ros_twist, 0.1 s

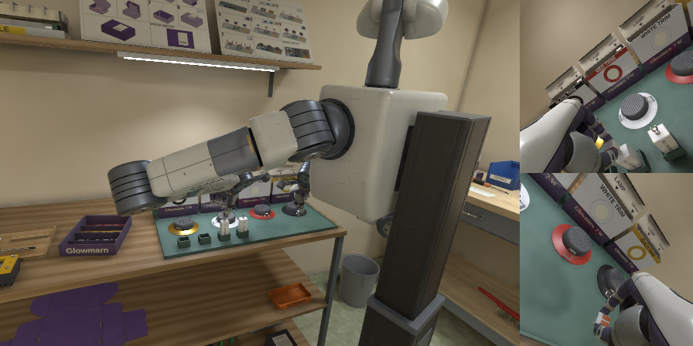R 376 -169 86, -9 -23 -97, 92 -40 1, 4, tips 15 32 124, 16 59 126, 6 45 63, -10 42 56, -22 42 51. L 462 120 115, 14 -3 -99, -97 20 -15, 0, tips 15 -36 124, 16 -57 125, 7 -45 63, -10 -43 56, -22 -41 51. Camera -304 657 564, 71 -63 -31, -65 -76 7

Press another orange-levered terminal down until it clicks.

right_twist: {linear: {x: 0.000, y: 0.000, z: 0.000}, angular: {x: 0.00, y: 0.00, z: 0.00}}
right_gripper: {position: 0.000}
right_thumb: {thumb_x: 0.000, thumb_y: 0.000, thumb_z: 0.000}
right_index: {index_x: 0.000, index_y: 0.000, index_z: 0.000}
right_middle: {middle_x: 0.000, middle_y: 0.000, middle_z: 0.000}
right_ring: {ring_x: 0.000, ring_y: 0.000, ring_z: 0.000}
right_little: {little_x: 0.000, little_y: 0.000, little_z: 0.000}
left_twist: {linear: {x: 0.001, y: 0.000, z: -0.040}, angular: {x: -0.02, y: -0.04, z: 0.07}}
left_gripper: {position: 0.000}
left_thumb: {thumb_x: 0.020, thumb_y: -0.110, thumb_z: -0.070}
left_index: {index_x: 0.030, index_y: 0.100, index_z: -0.080}
left_middle: {middle_x: 0.000, middle_y: 0.000, middle_z: 0.000}
left_ring: {ring_x: 0.000, ring_y: 0.000, ring_z: 0.000}
left_little: {little_x: 0.000, little_y: 0.000, little_z: 0.000}
